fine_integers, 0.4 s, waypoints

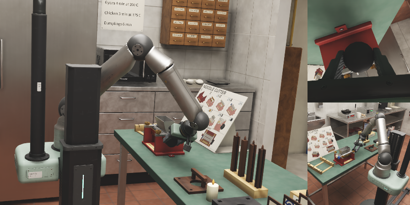R -47 -412 928, 80 11 -59, 5 97 25, 51. Camera -1562 329 1407, 90 -38 -18, -38 -92 7
-4732,-41168,92832,1987,22108,2542,5072

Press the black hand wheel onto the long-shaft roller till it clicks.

-3974,-41195,92816,1941,22132,2682,4072
